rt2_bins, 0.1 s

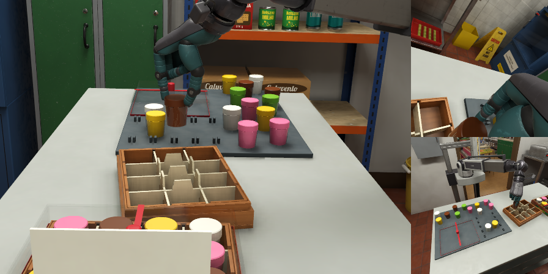R 756 182 1023, 0 -1 -100, 78 -62 1, 15, tips 15 21 121, 15 69 123, 7 32 71, -8 28 64, -17 31 56. Base. Camera 753 1011 1240, -6 -94 -33, -100 5 3

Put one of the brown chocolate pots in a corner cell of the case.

0 133 150 128 128 128 128 254 128 128 128 128 128 128 128 128 128 128 128 128 128 128 128 128 128 128
